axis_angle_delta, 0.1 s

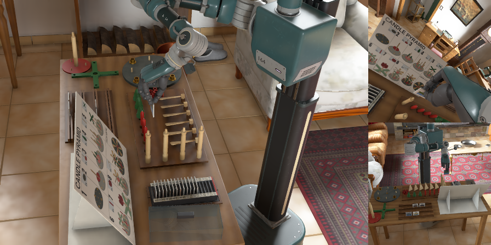R 482 -106 285, 6 -3 -100, 88 -48 6, 0, tips 15 38 124, 24 51 126, 6 53 125, -10 42 56, -22 42 51. Base. Camera 1134 878 1155, -48 -61 -63, -81 59 5

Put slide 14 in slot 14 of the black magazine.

position: -1.7 6.0 -1.1; rotation: 0.38 0.90 0.20 0.3; thumb: 0.1 0.9 -0.3; index: -0.1 -0.5 -0.2; middle: 0.0 -0.4 -0.2; ring: 0.0 0.0 0.0; little: 0.0 0.0 0.0
base: 0.0 0.0 0.0
